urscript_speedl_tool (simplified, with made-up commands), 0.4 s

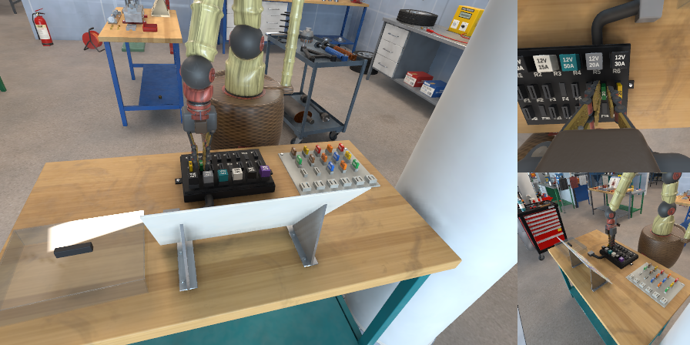R -133 533 717, 0 100 -1, -96 -1 -26, 14. Camera 606, 5 61 79, 100 -9 0

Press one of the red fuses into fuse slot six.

speedl(in_tool([-0.002, -0.001, -0.004, 0.00, 0.00, 0.00]), a=5)
rq_move(217)
